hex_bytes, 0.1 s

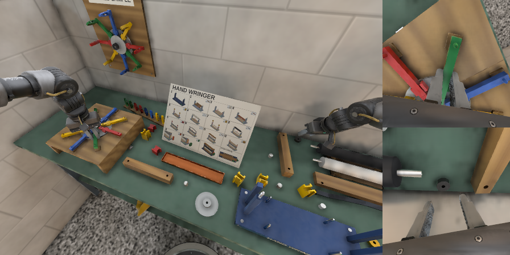R 568 582 499, 1 90 44, -100 0 1, 46. L -444 551 456, 0 100 0, -91 0 -40, 13. Base. Head 0 47. Camera 666, 0 73 68, 100 0 0

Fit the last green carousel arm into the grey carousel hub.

8008008008008008009587FF7FD82A800800800FFF800800800800800
